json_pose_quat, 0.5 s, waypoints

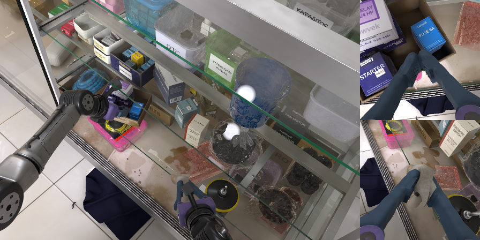R 512 56 98, 50 69 -52, 81 -58 0, 2. L 596 373 54, 64 -7 -76, 8 -98 16, 0. Camera 195 -102 906, 48 31 -82, 63 -77 8
{"right": {"position": [0.512, 0.056, 0.098], "rotation": [0.223, -0.777, -0.397, -0.435], "gripper": 0.002}, "left": {"position": [0.596, 0.373, 0.054], "rotation": [0.061, 0.936, 0.063, 0.340], "gripper": 0.000}}

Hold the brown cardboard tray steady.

{"right": {"position": [0.512, 0.056, 0.097], "gripper": 0.000}, "left": {"position": [0.595, 0.373, 0.051], "rotation": [0.061, 0.937, 0.063, 0.338]}}
